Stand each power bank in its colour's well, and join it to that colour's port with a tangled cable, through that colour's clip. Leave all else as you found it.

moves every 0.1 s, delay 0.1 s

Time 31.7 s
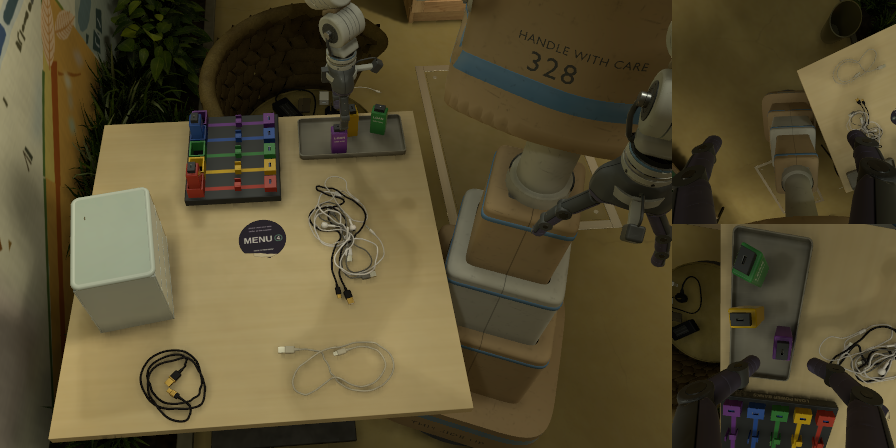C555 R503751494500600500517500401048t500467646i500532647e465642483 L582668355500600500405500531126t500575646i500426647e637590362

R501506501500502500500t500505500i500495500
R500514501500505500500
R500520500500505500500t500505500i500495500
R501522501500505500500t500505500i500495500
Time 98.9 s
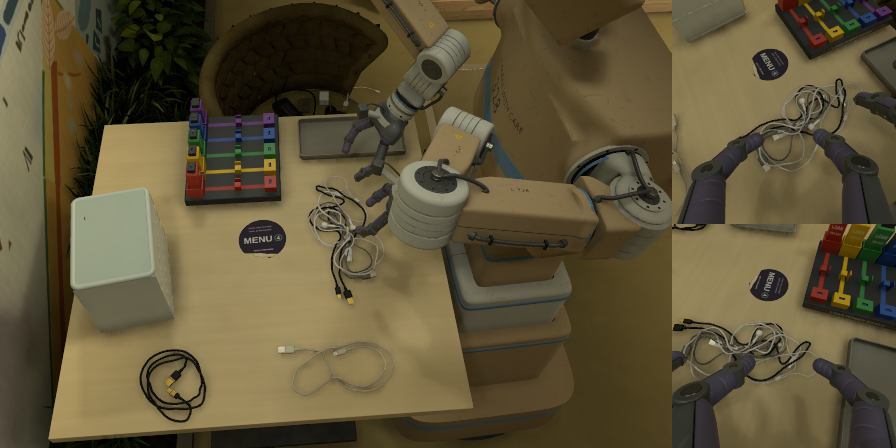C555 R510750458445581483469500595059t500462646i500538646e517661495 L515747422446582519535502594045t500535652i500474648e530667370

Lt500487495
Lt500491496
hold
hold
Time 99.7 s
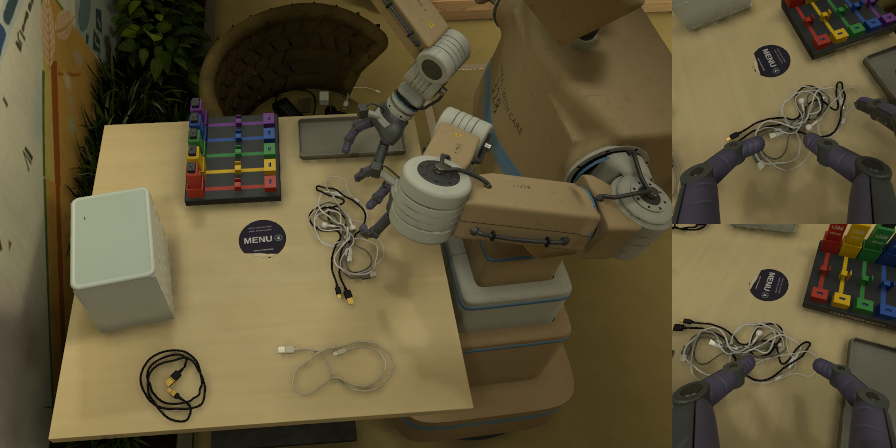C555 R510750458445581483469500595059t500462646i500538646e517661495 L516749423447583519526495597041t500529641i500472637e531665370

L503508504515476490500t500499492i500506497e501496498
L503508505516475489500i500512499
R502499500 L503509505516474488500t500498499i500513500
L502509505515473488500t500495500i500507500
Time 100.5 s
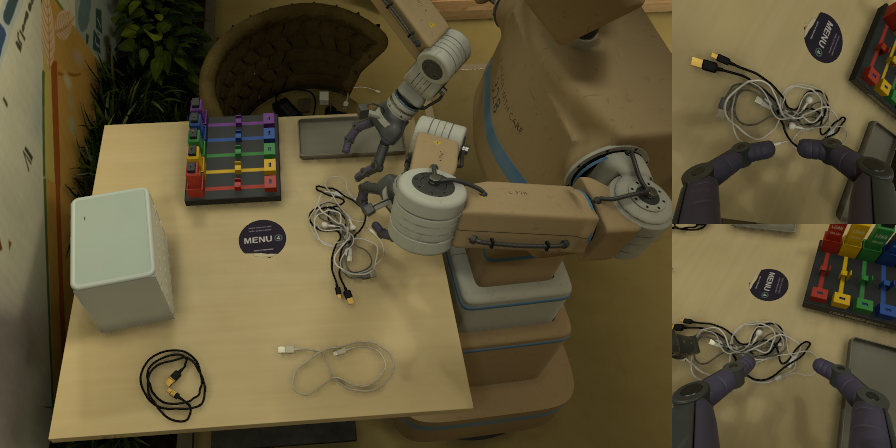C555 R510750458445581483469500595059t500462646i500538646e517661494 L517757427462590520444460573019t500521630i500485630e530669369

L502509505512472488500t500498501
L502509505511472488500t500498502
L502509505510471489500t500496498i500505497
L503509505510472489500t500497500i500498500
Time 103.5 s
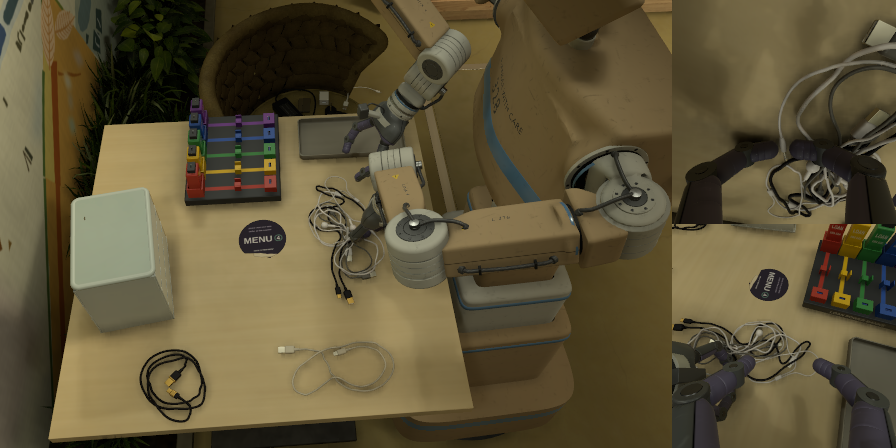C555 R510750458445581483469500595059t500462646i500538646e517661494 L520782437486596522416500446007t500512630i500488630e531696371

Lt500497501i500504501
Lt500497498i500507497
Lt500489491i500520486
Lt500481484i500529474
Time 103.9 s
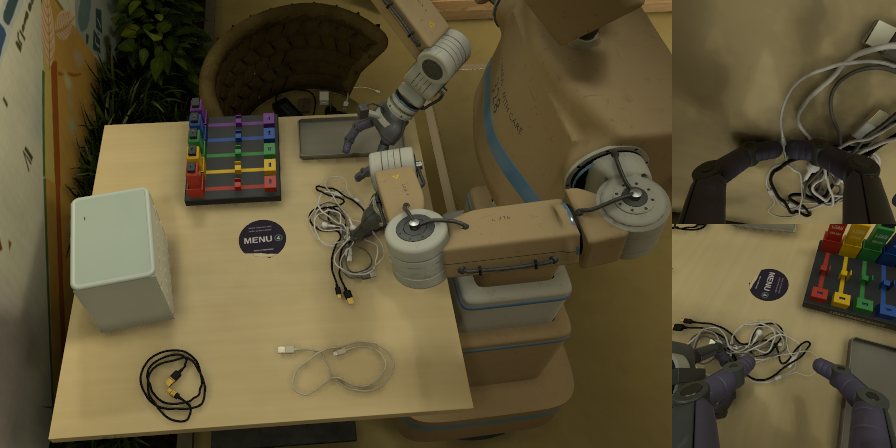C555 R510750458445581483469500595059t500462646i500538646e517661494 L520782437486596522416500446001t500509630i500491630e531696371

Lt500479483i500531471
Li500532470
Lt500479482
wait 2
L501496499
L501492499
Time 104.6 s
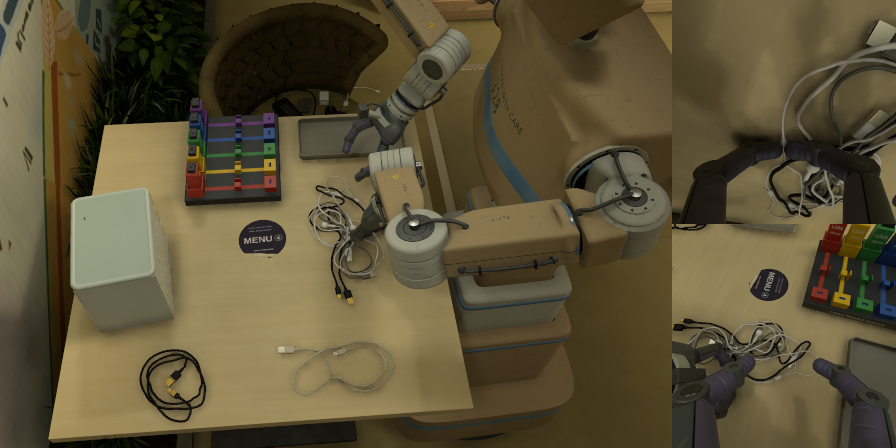C555 R510750458445581483469500595059t500462646i500538646e517661494 L520782437486596522416500446000t500508629i500491630e531696371

L500485498t500481485i500529474
L500479497t500484488i500526480
L498472496t500487491i500521485
L497466494t500490493i500518488
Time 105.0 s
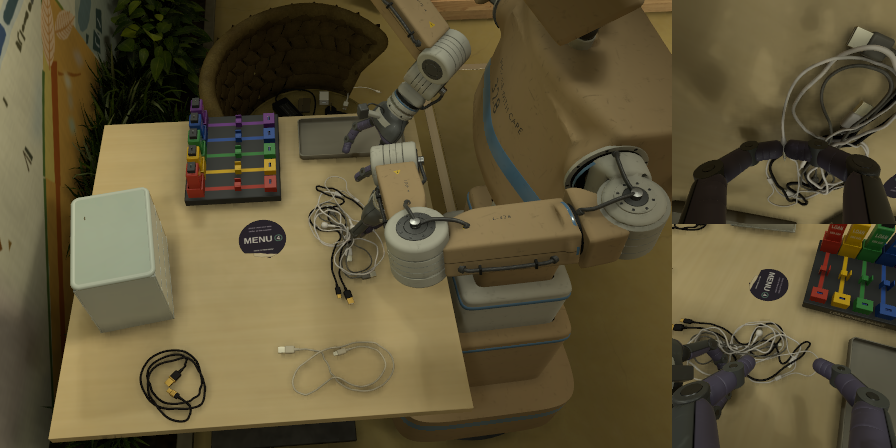C555 R510750458445581483469500595059t500462646i500538646e517661494 L520777436486596522416500446000t500508629i500492631e530692370

L496461493t500489492i500519486
L494457492t500486490i500522483e499463494
Re499500503 L493456491t500484488i500525480e501457492
L492456490t500482486i500528476e504460489
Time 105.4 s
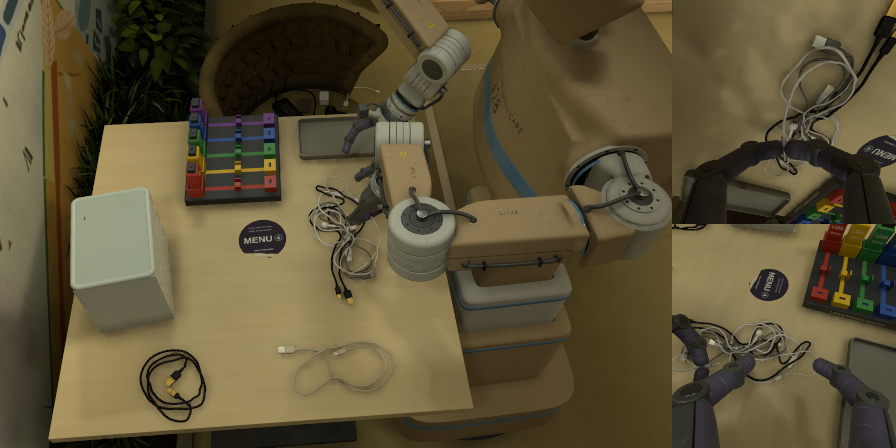C555 R510750458445581483469500595059t500462646i500538646e517661494 L517761433485596522416500446000t500509630i500492631e529680366

L489459488t500480483i500530472e507462490
L484461486t500478482i500532469e508467490
L479464485t500480483i500531471
L477465483t500483486i500528476e509475492
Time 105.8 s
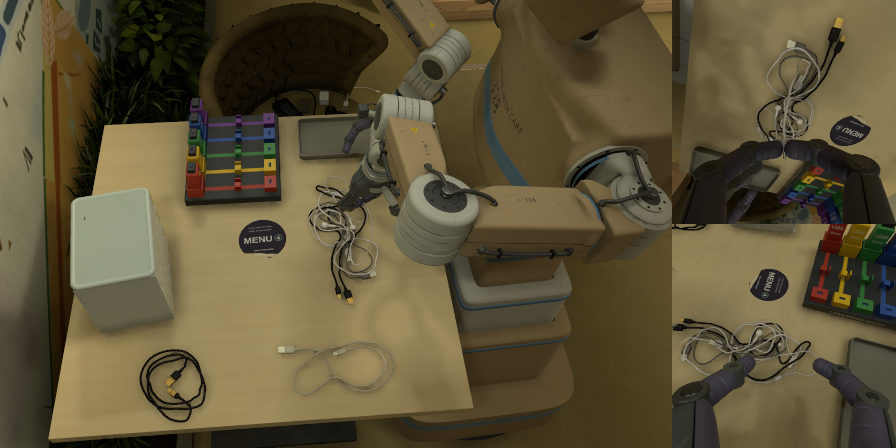C555 R510750458445581483469500595059t500462646i500538646e517660494 L512743428486596522416500446000t500508630i500492631e532663362

L478467483t500486489i500524481e510473495
L479468485t500489492i500519486e509478497
L485476489t500490493i500518488
L491485493
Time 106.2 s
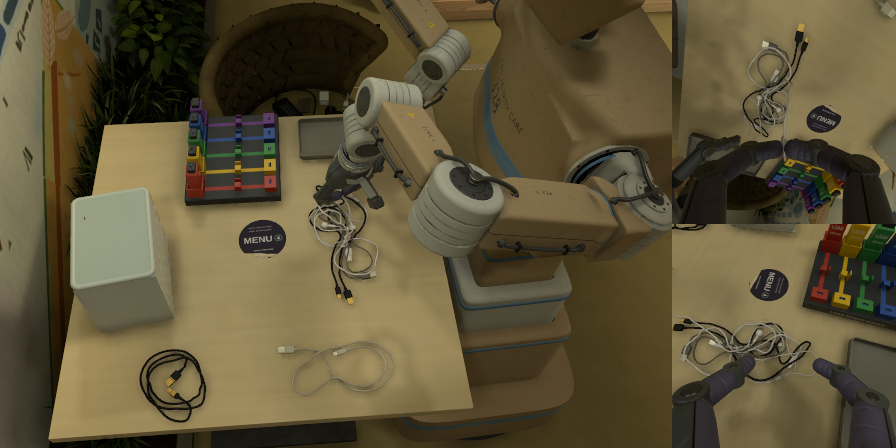C555 R510750458445581483469500595059t500462646i500538646e517660494 L501728421486596522416500446000t500509630i500492631e536653358

L495492496
hold
hold
hold
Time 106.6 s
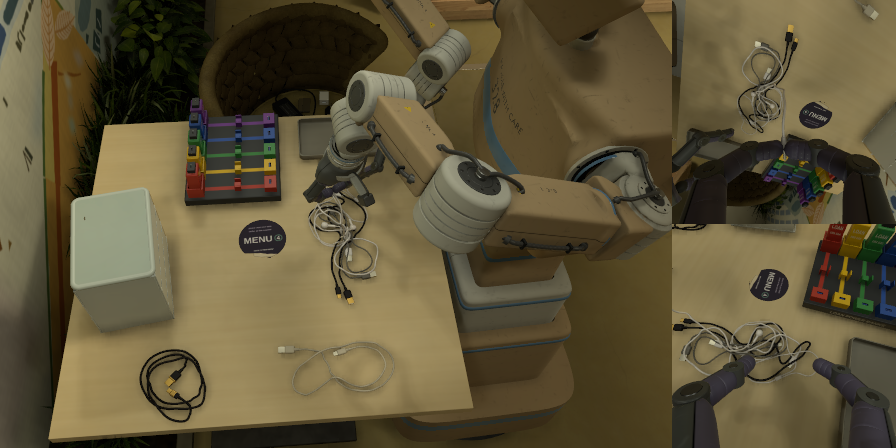C555 R510750458445581483469500595059t500462646i500538646e517660494 L498725419486596522416500446000t500509630i500492631e537651358

hold
hold
L501499501
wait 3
L496497496
L490494491
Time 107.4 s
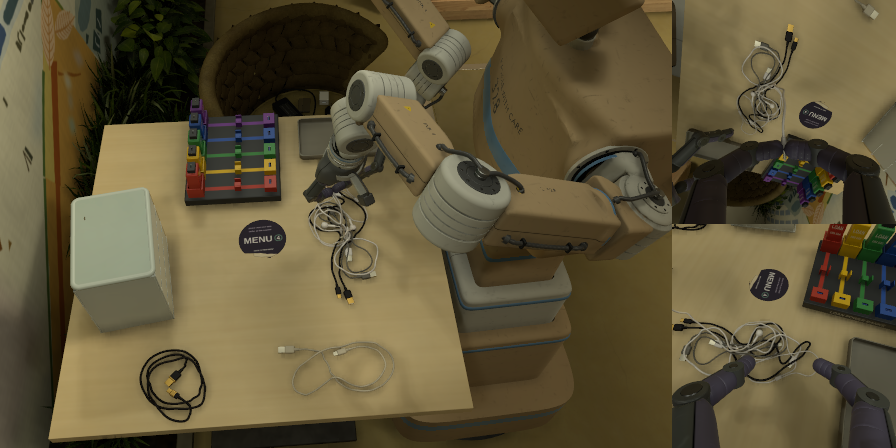C555 R510750458445581483469500595059t500462646i500538646e517660494 L498725419486596522416500446000t500509630i500492631e537651358

L482491485
L476489479
L472489475
L471493473
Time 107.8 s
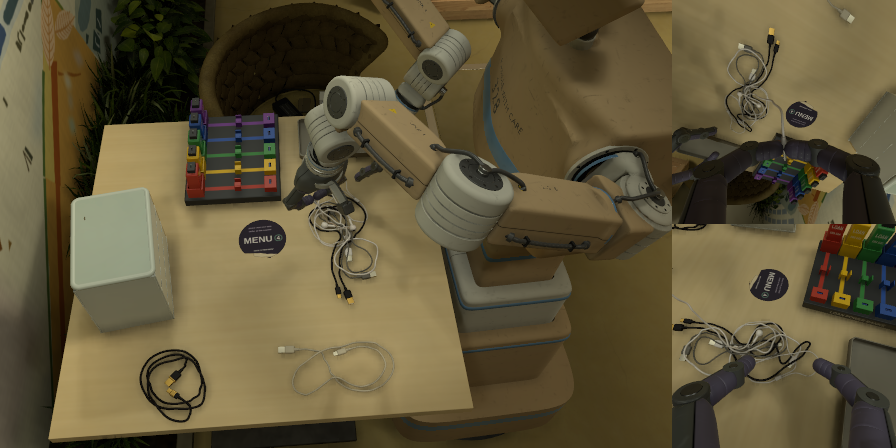C555 R510750458445581483469500595059t500462646i500538646e517660494 L490722412486596522416500446000t500509630i500492631e537650358

L473502471
L477512471t500488492i500519486
L480520471t500489492
L482526470t500487490i500521484
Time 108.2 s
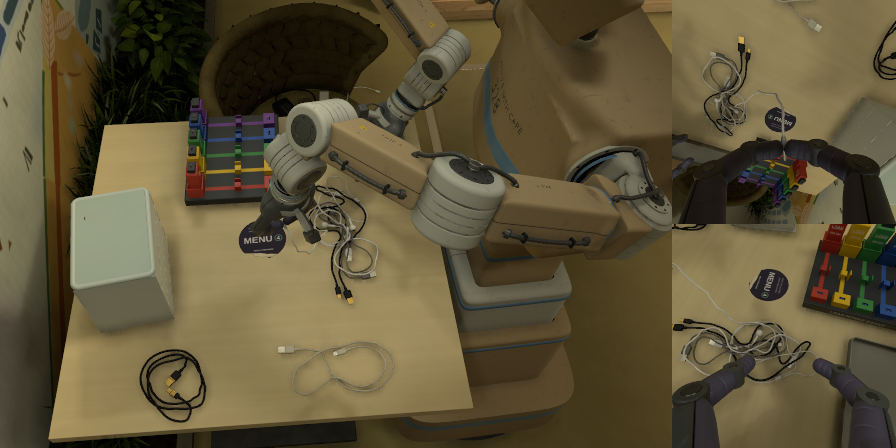C555 R510750458445581483469500595059t500462646i500538646e517660494 L476724399486596523416501446000t500509630i500492631e536652359

L483529470t500488491
L485530472t500487491
L486533474500499503500t500485489i500524481
L488535477500499504500t500483487i500527478
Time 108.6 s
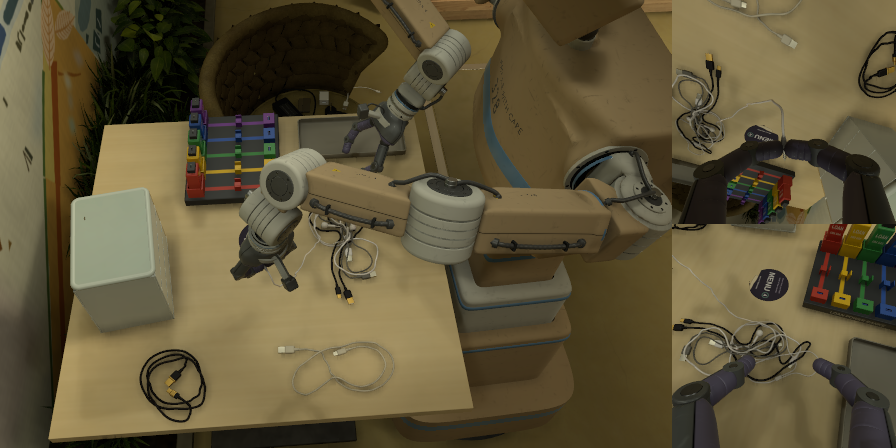C555 R510750458445581483469499595059t500462646i500538646e517660494 L468738386486596523416500446000t500509630i500492631e533660360

L490538478500499504500t500481484i500529474
L490539481500498505500t500479482i500531470
L491538482500498505500t500478481i500532468
L492537484501499505500
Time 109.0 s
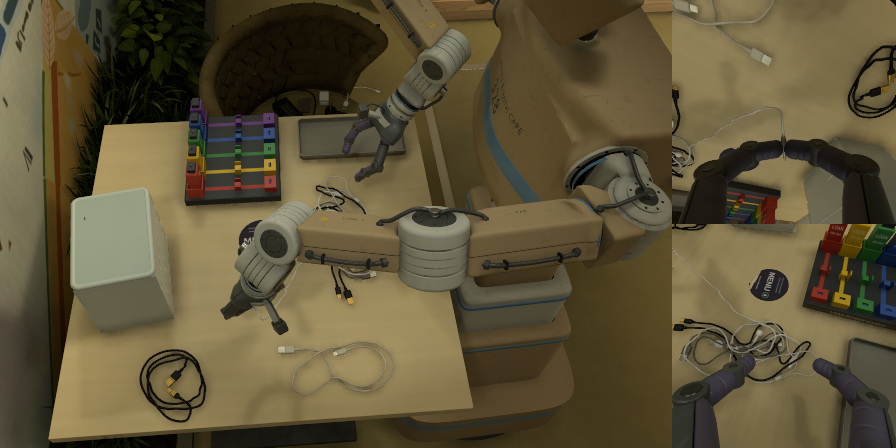C555 R510750458445581483469499595059t500462646i500538646e517660494 L462755377480595523417496445000t500508630i500492631e532672356

L494534487t500479481
L496530491500499503500
L498525496
L500524498t500480483i500531471
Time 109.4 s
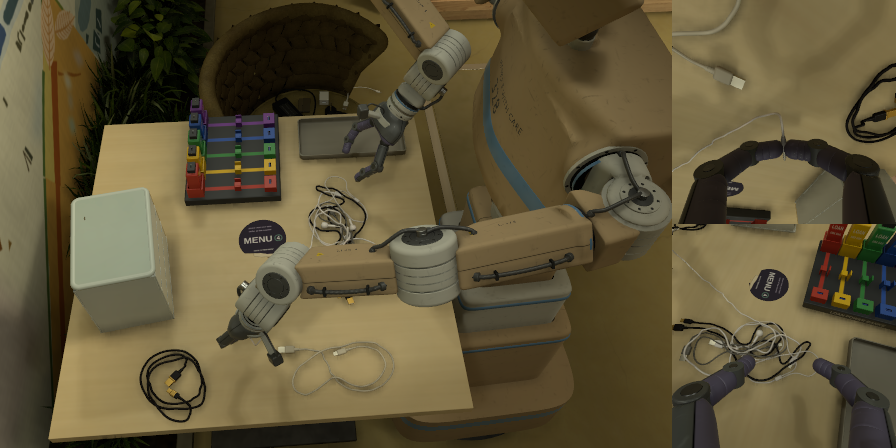C555 R510750458445581483469499595059t500462646i500538646e517660494 L459768372476594524417493444000t500508630i500491631e531684357

L500521499t500482485i500529474
L501520499t500485488i500525480
L501513500t500488491i500521485
L502508501t500490493i500518488
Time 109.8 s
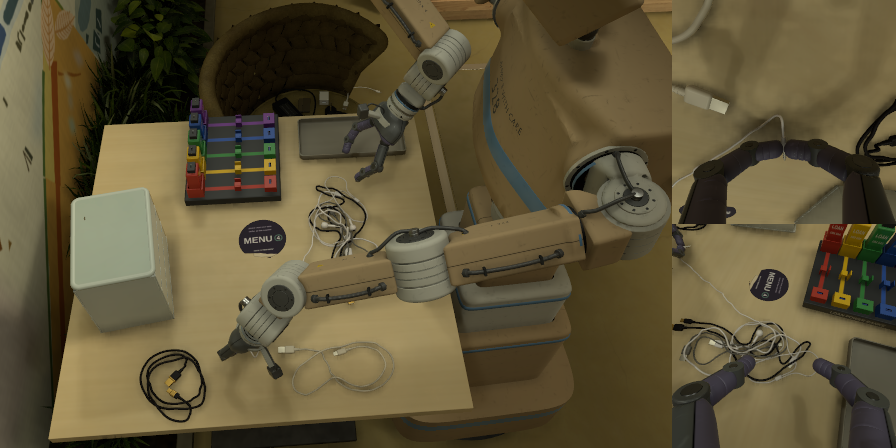C555 R510750458445581483469499595059t500462646i500538646e517660494 L458780370476594524418493444000t500508630i500492631e531695364

L503503501
L503499500
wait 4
Rt500498501i500502501
Rt500489503i500511503
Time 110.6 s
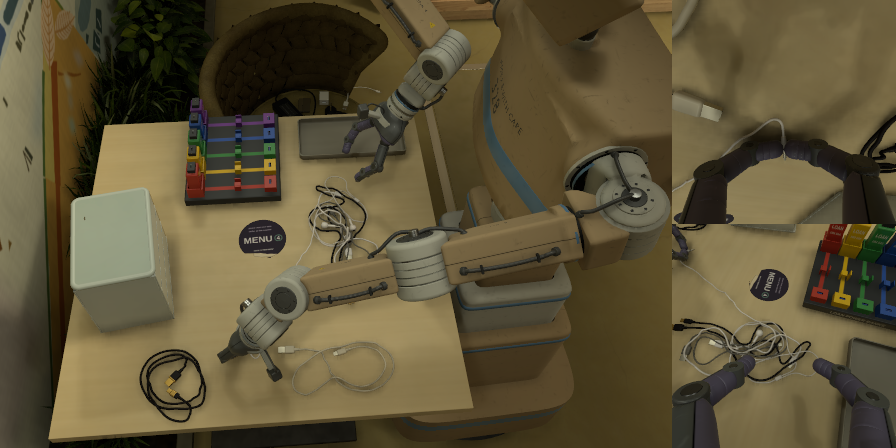C555 R510750458445581483469499595060t500462646i500538646e517660494 L457782370475594524418493444000t500509630i500492631e532699366

Rt500480503i500523503
Rt500471500i500530500
Rt500475497i500525497
Rt500484497
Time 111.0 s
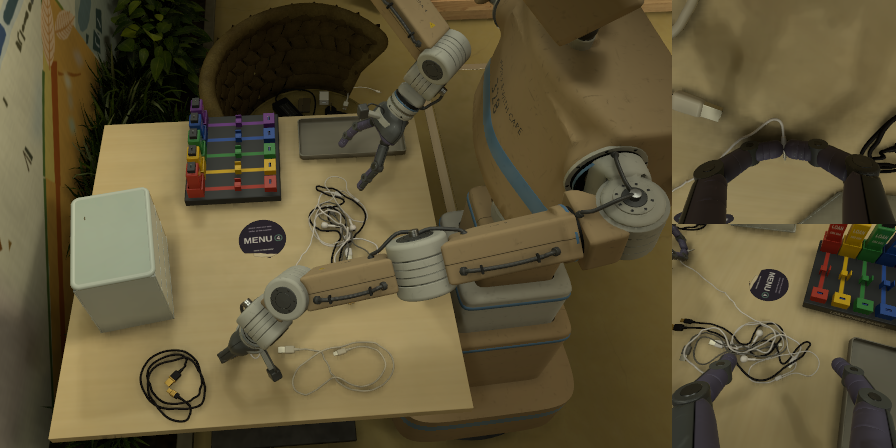C555 R510750458445581483469499595111t500436649i500564649e517660494 L457782370475594524418493444000t500509630i500492631e532699366

hold
hold
hold
Rt500510500i500481500
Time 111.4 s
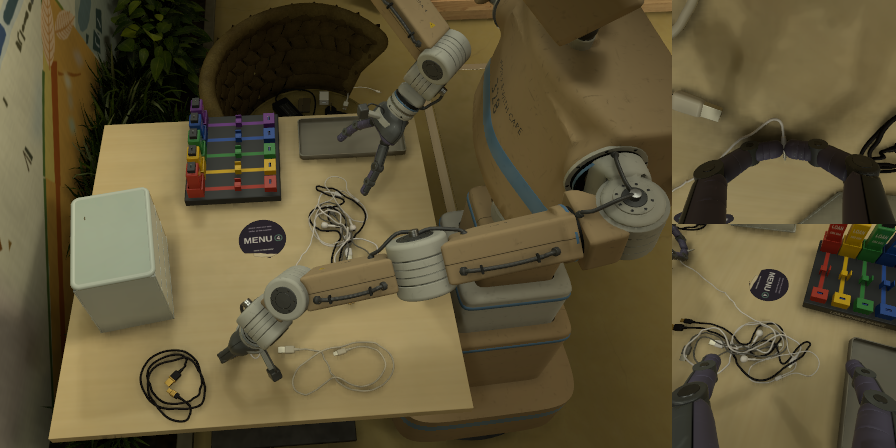C555 R510750458445581483469499595126t500425646i500573647e517660494 L457782370475594524418493444000t500509630i500492631e532699366

Rt500521505i500468503
Rt500534506i500452500
Rt500533504i500463499
Rt500524500
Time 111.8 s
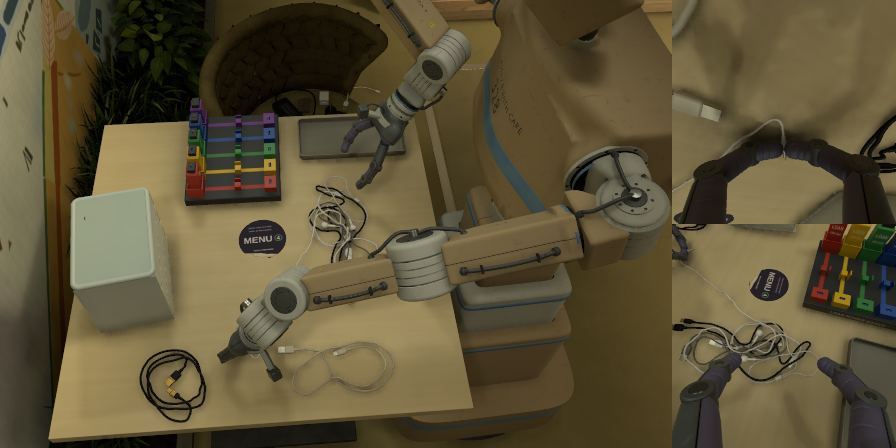C555 R510750458445581483469499595081t500446651i500544649e517660494 L457782370475594524418493444000t500509630i500492631e532699366

Rt500515497i500490498
Rt500512495
Rt500510495
hold
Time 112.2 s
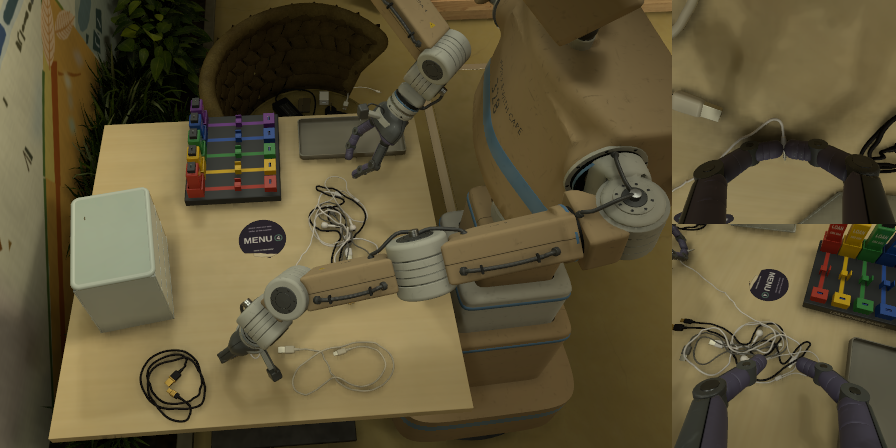C555 R510750458445581483469499595030t500473649i500520647e517660494 L457782370475594524418493444000t500509630i500492631e532699366

hold
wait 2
R501499502
hold
hold
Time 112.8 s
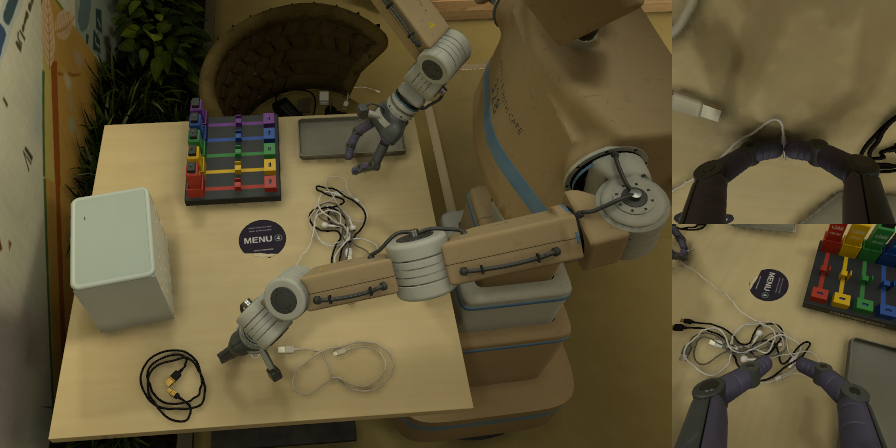C555 R510750459445581483469499595024t500480646i500520646e517660494 L457782370475594524418493444000t500509630i500492631e532699366

hold
R498500499498503497500t500481494i500519494e497498512 Lt500495496i500510494
R493503497495507493500e496495522 Lt500499500i500501500
R487506494492513488500t500485494i500516494e493500533 Lt500502500i500498500
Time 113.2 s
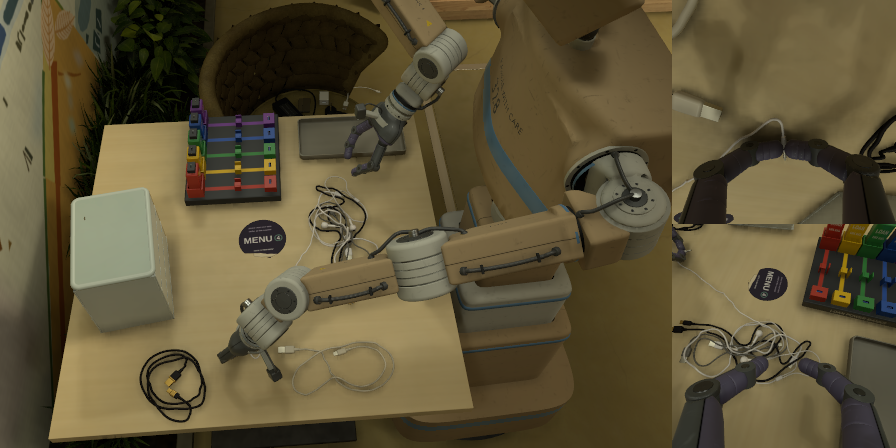C555 R509750458447583483473502596040t500470643i500527644e517660496 L457782370475594524418493444000t500509630i500492631e532699366

R481508491489518484500t500497494i500505493e490510542 Lt500504500i500495500
R477509489488521480500t500501495i500499493e491517540 L503497501t500507500i500493500
R476510490489522479500t500502496i500497493 L504495501t500505500
R476511489490523479500t500502497i500496494 L505489500i500497500
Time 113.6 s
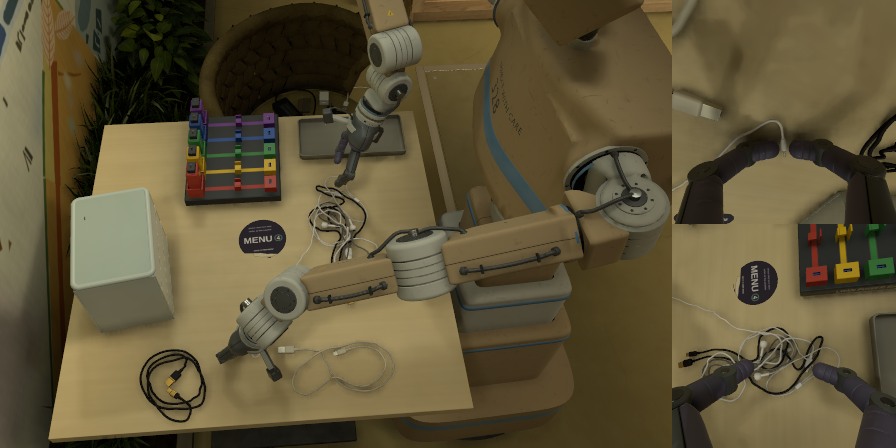C555 R500755454464591482503521598055t500463636i500535635e514663510 L457782370476594524418493444010t500514630i500487631e532699366

R476511489492525479500i500495496 L508484501
R477511489494525479500t500502497i500495498 L514480506499502500500
R478512489495524479500t500503496i500496499 L520477512497506500500
R481514490497525480500t500504497i500495500 L527478523494512499500
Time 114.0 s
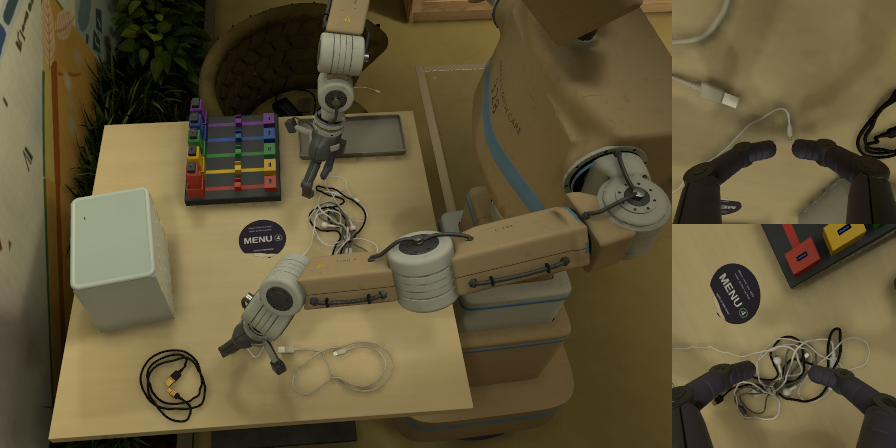C555 R490761449488597480546523586047t500465632i500530631e513671512 L460775372475594523417491445014t500515630i500485631e531690358

R486518491499526480500t500504498i500495500 L532483534492517498500
R494522493500523482500t500504500i500495500 L535487542491521498500
R500524495501518485500i500495500 L536490545491523497500e494481516
R502521496501513490500t500507500i500495500 L536491547491524496500
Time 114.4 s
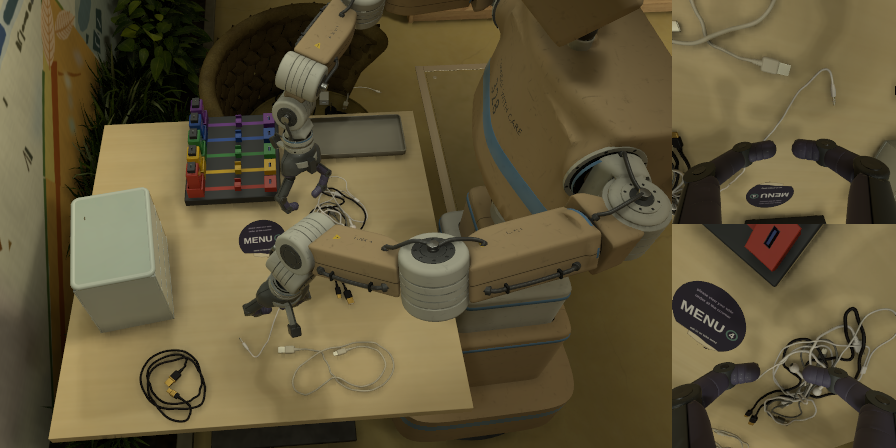C555 R485770446510597479577506563037t500470630i500524630e513681500 L474768386481597517405487471014t500515630i500485631e533680351

R502515498501507496500i500495500 L535492547491524496500
R502507500500503499500i500495500 L535492547492524496500
R502501501t500503500i500495500 L535491547492524496500
Rt500503500i500495500 L532494543493524495500
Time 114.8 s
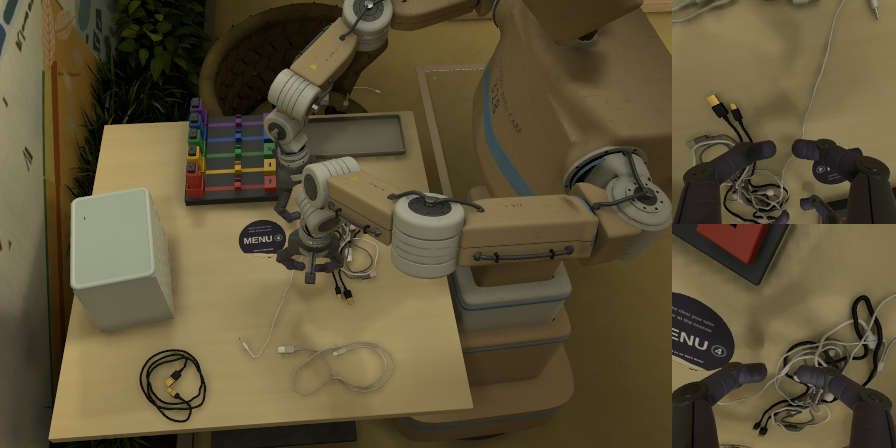C555 R486776444515596478583500556025t500477630i500518630e516687492 L489765406490599509401490508014t500515630i500485631e530673362

Rt500503500i500495500 L529500539494523495500
Rt500504500i500495500 L523511530495519496500
Rt500504500i500495500 L516520520496514496500
Rt500504500i500495500 L508522509498509497500
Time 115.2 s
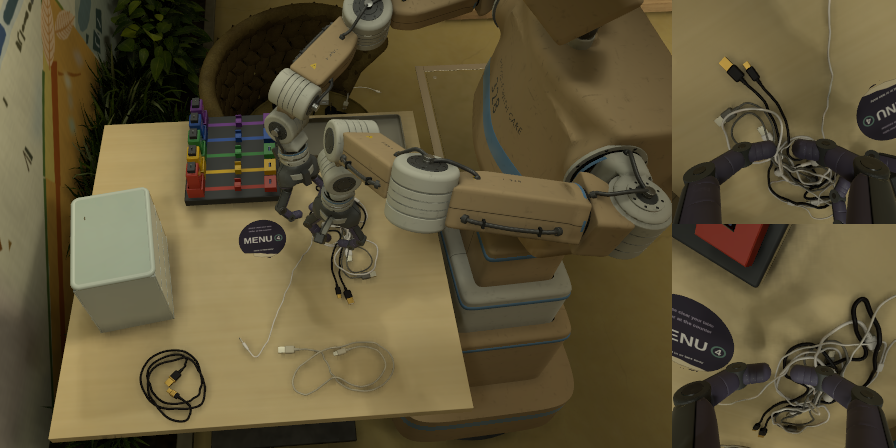C555 R486776444515596478583500556015t500481630i500513631e516687492 L501768420498600501408498539014t500515630i500485631e530671378

Rt500504500i500495500 L503518502500504499500
Rt500504500i500495500 L501511500
R502498500t500505500i500495500 L501503499500500501500
Rt500505500
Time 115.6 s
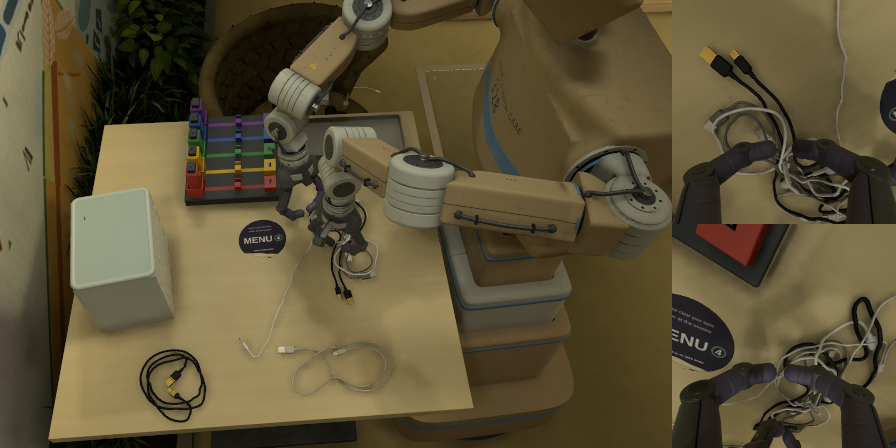C555 R486776444515596478583500556005t500486630i500507631e516687492 L502775422500600500410500545014t500515630i500485631e530677384

Rt500505500
Rt500505500 L501498500
Rt500505500
Rt500503499
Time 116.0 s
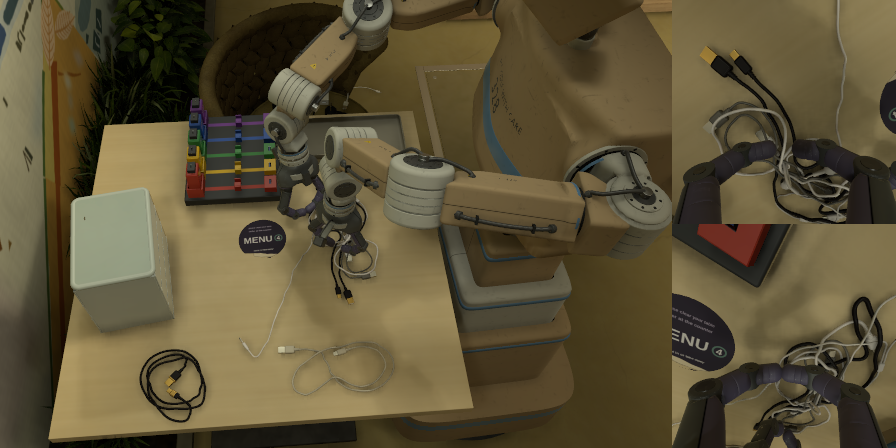C555 R485776444515596478583500556000t500491631i500505631e516687492 L502775422500600500410500545014t500515630i500485631e530677383

Rt500502498i500495498 L501498499
hold
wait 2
L501503500t500497499i500503498
L500507500t500493497i500510495
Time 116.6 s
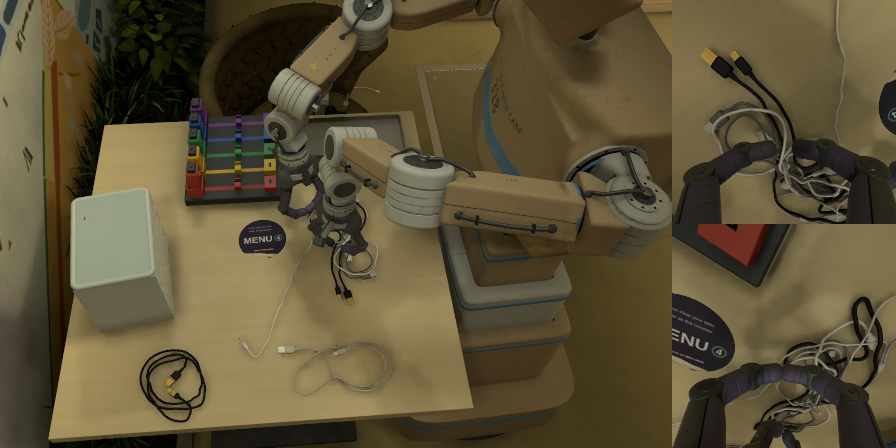C555 R486776444515596478583500556000t500491630i500504631e516687492 L501775422499600500410499544014t500515630i500485631e530677383

Rt500501499i500497498 L500509500500500499500t500496499i500505498
L500508500t500493497i500511495
L501504500t500502502i500496503
Rt500502498i500498498 L501500499i500495503
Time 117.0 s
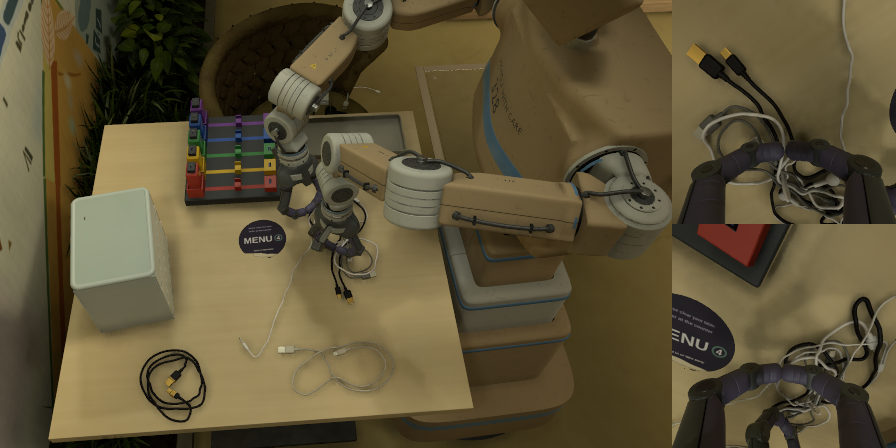C555 R485776444515596478583500556000t500491630i500504631e516687492 L501779422501600500410501544000t500509628i500493627e530680385

L501499499
hold
Rt500501499
L501500500
L501501500
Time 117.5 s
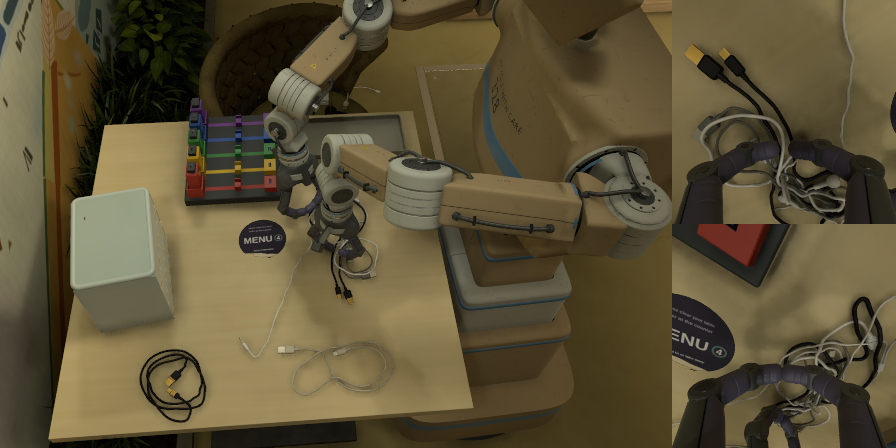C555 R485776444515596478583500556000t500491630i500504630e516687492 L501779422501600500410501544007t500512630i500488630e530680385

L502502500
L502502499
L501502499
L501502500
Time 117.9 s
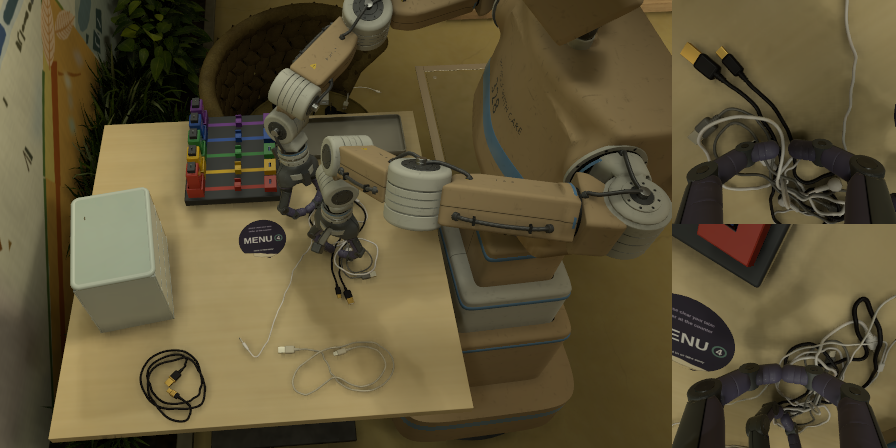C555 R485776444515596478583500556000t500491630i500504630e516687492 L501780422501600500410501545008t500512630i500488630e530681385

L502502500
L501501500
L501499500
Li500500501
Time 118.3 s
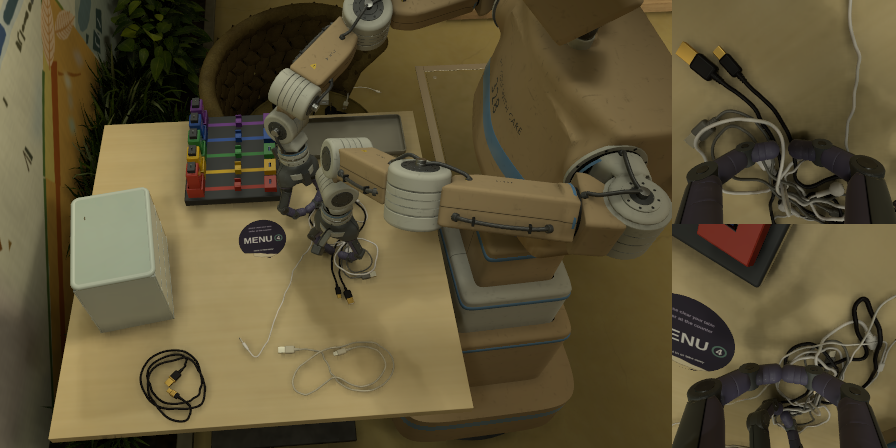C555 R486776444515596478583500556000t500491630i500504630e516687492 L501782422501600500410501544007t500512630i500488630e530682386

hold
hold
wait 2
Lt500499500i500501501
R501502501 L501498500t500495500i500505500
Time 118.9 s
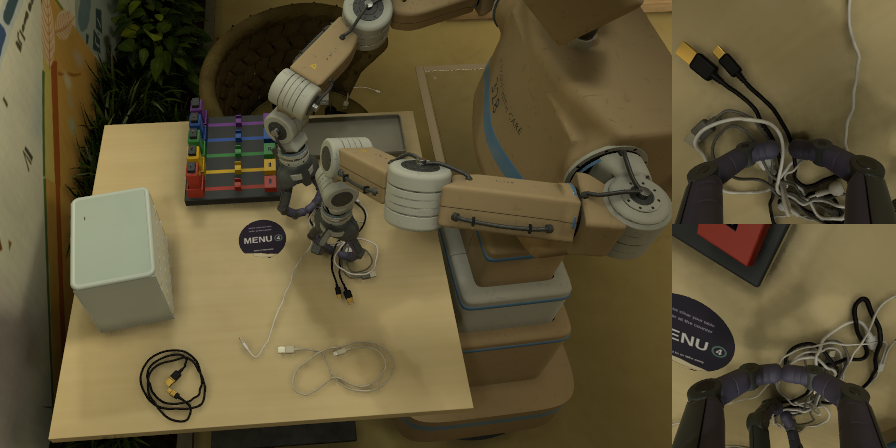C555 R486776444515596478583500556000t500491630i500504630e516687492 L501782422501600500410501545008t500512630i500488630e530682386

R501505500
R501507500 Lt500496500i500505500
R501506500 Lt500496500i500505500
R502503501 L502498500t500496500i500506500
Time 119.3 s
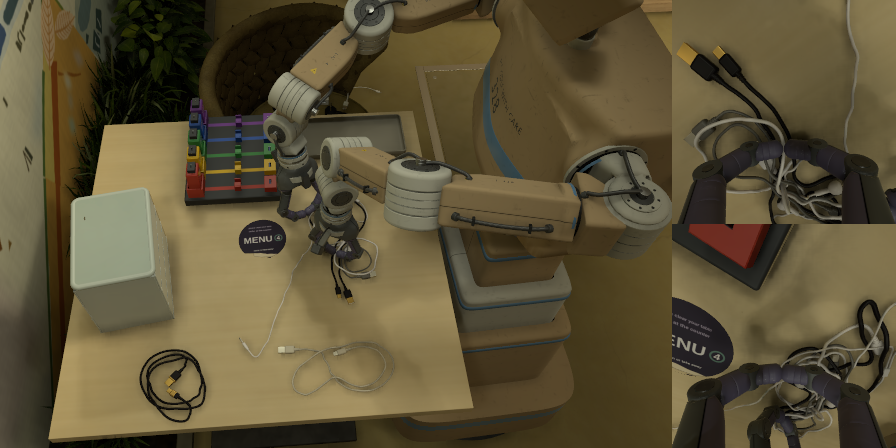C555 R485778444515596478583500556000t500491630i500504630e516689490 L501781422501600500410501545000t500508630i500491631e530682386

Lt500495499i500506499
Lt500495496i500509494
R502498501 Lt500485488i500523482
Lt500478480i500532469
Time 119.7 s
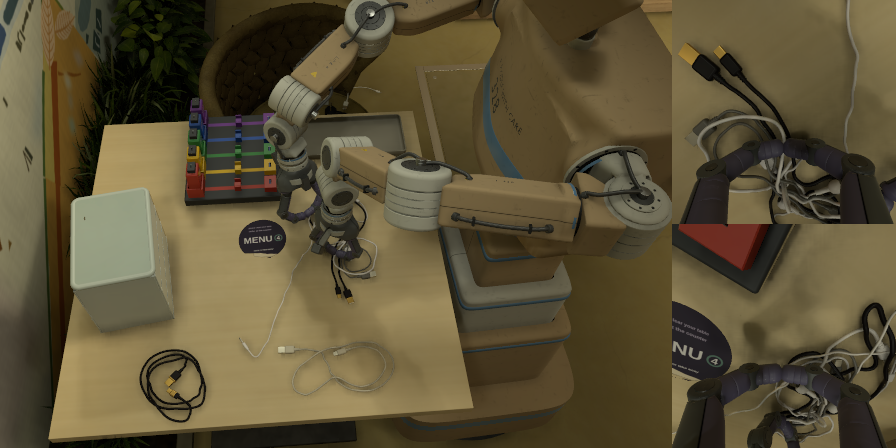C555 R485780444515596478583500556000t500491630i500504630e517690490 L501781422501600500410500545000t500507632i500493633e530682385

Lt500477479i500534466
L501499499i500533467
hold
R503498501 L502499499
hold
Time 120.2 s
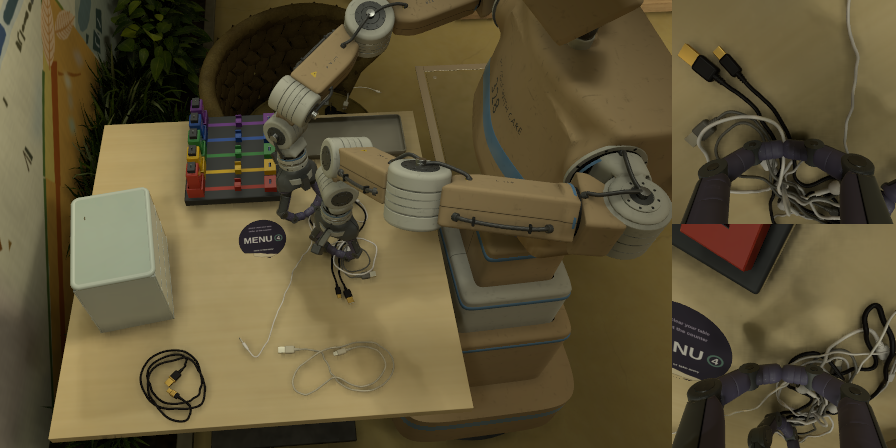C555 R485779444515596478583500556000t500491630i500504630e517690490 L501781422501600500410501545000t500505630i500494631e530682385

hold
hold
R503500500
R503501500
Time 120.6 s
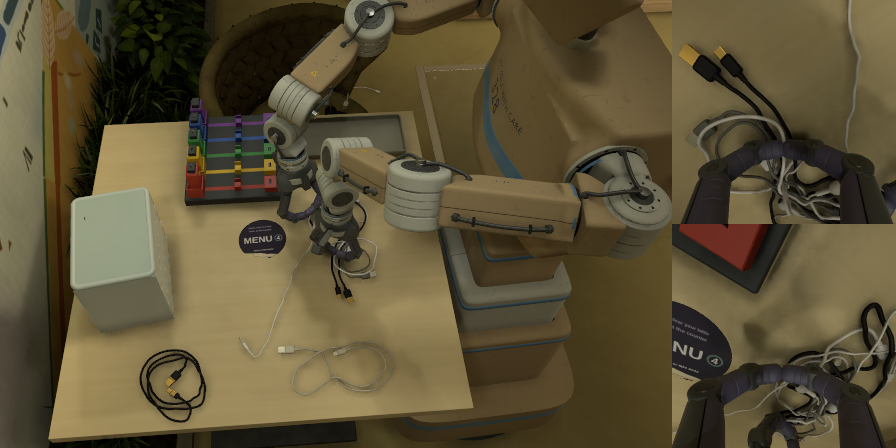C555 R485779444515596478583500556000t500491630i500504630e516690490 L501781421501600500410500544000t500505630i500494631e530682385

R502502501
R502503501
R502504501
R503503500
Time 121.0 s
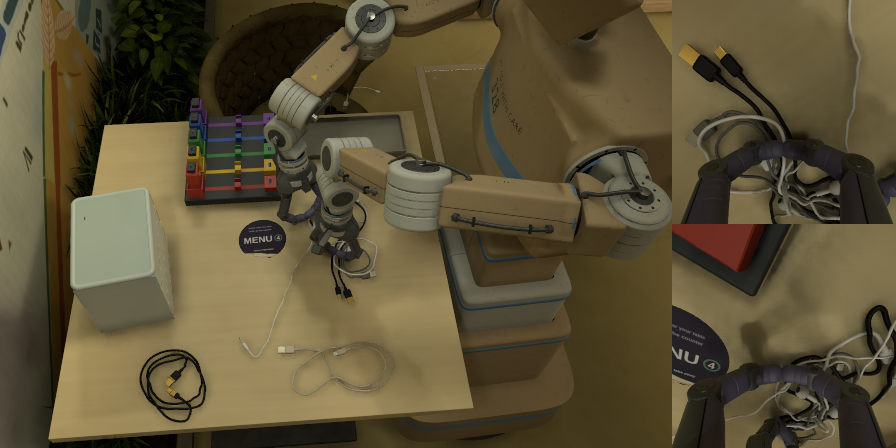C555 R485781444515596478583500556000t500491630i500504630e517691489 L501781421501600500410500544000t500505630i500494631e530682385

R503503500t500510494i500485490
R502498501t500518486i500474478
Rt500521482i500469471
Rt500520483
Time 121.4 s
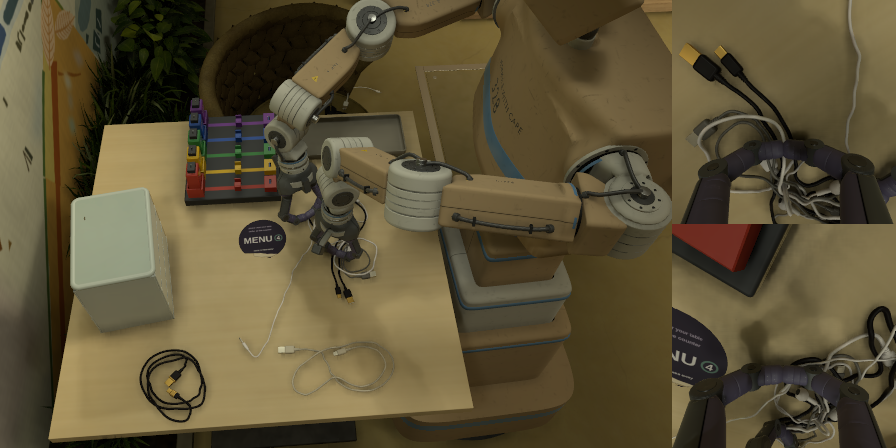C555 R485782444515596478583500556000t500493628i500503629e517691489 L501781422501600500410500545000t500505630i500494631e530682385

hold
Rt500521483i500469471
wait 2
Ri500469470
R503499500
R503500500
hold
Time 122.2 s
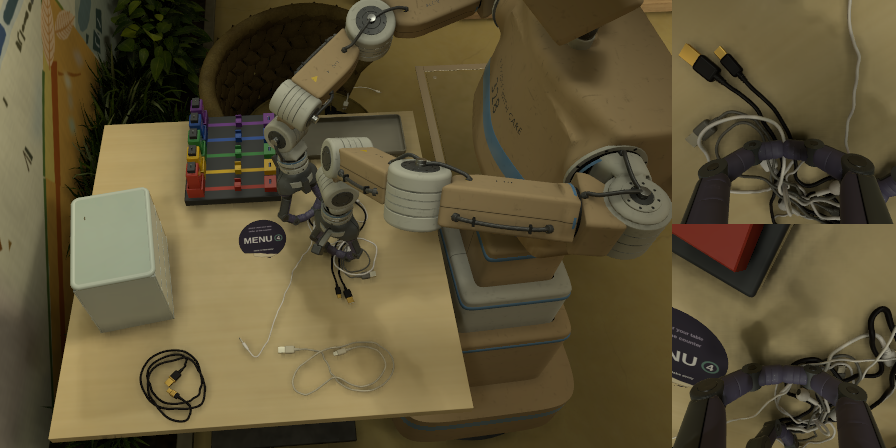C555 R485782444515597478583500556000t500493629i500503629e517691489 L501781421501600500410500544000t500505630i500494631e530682385

hold
L501496500
L501493499
L500490499
R502500501 L500487499
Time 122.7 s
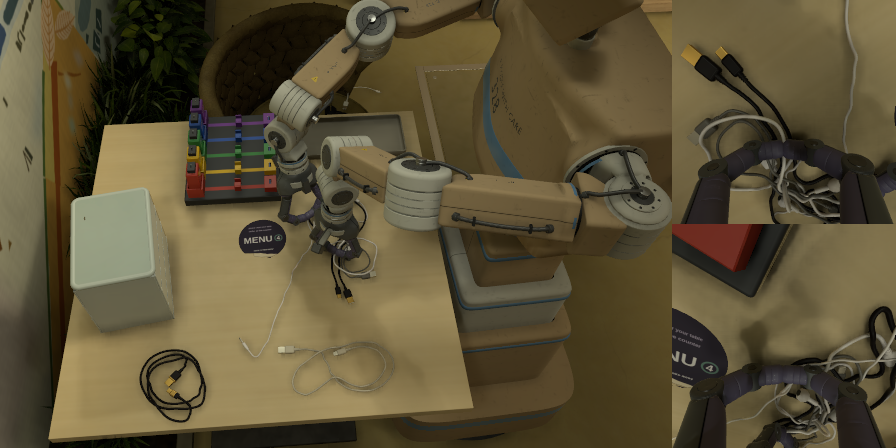C555 R485782444515596478583500556000t500493629i500503629e517691489 L501780422500600500410500544000t500505630i500494631e530681385

L499483498
L498480496
L497479496
L498480494
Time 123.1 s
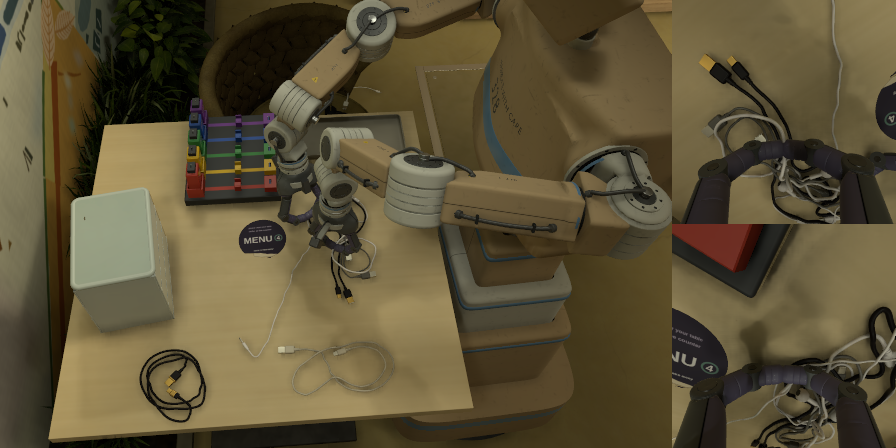C555 R485782444515596478583500556000t500493629i500503629e517692489 L500773421500600500410500545000t500505630i500494631e530676383

L499483491
L500487489
L500490486
L501493484
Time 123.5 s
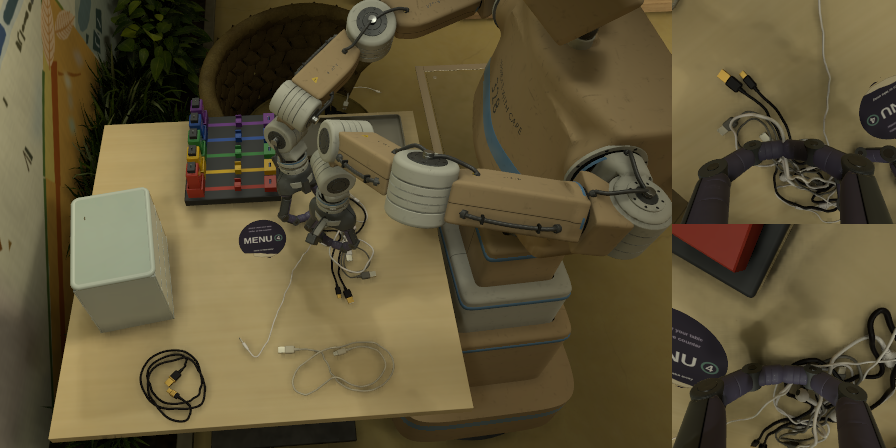C555 R485782444515596478583500556000t500494629i500503629e517692489 L499767418500600500410500544000t500505630i500494631e530671380

L501493483
L501493484
L501495488
L501497492
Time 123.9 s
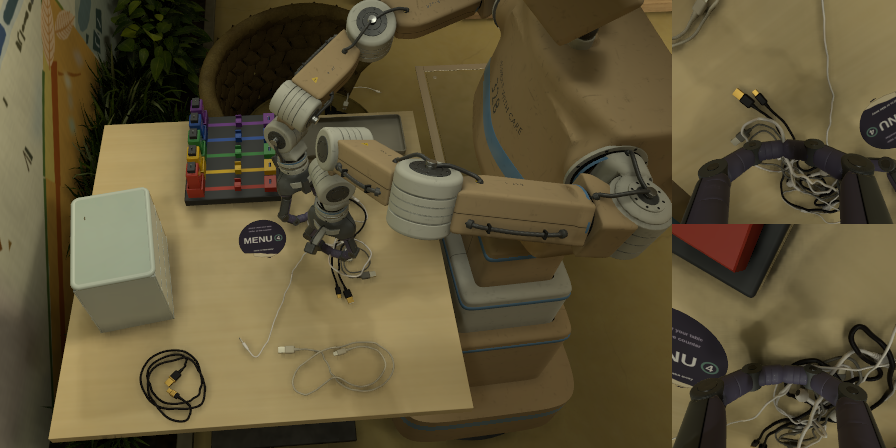C555 R485782444515596478583500556000t500494629i500503629e517692489 L498764410500600500410500545000t500505630i500494631e530669373

L501497496
hold
L501499500
hold
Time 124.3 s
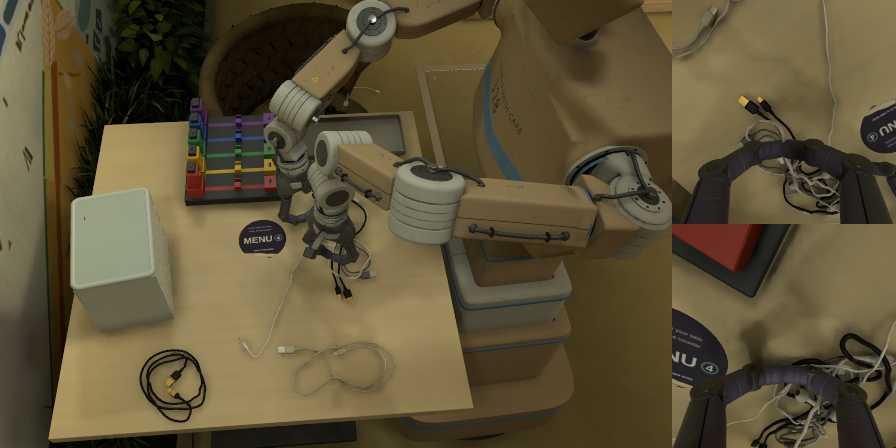C555 R485782444515596478583500556000t500494629i500503629e517692489 L498763408500600500410500544000t500505630i500494631e530668371

hold
L502498497
L502497494
L501495490
